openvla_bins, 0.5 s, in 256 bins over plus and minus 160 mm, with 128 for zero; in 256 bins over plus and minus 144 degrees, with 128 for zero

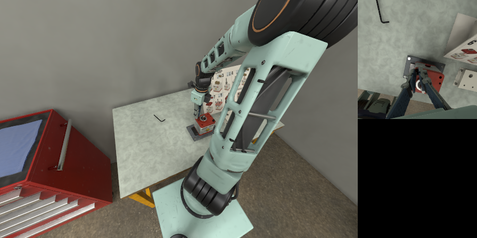R 109 -26 713, 0 65 76, 62 -60 51, 10. Base. Camera 662, 0 -65 -76

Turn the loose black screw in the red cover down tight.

130 127 129 128 143 146 0 128 128 128
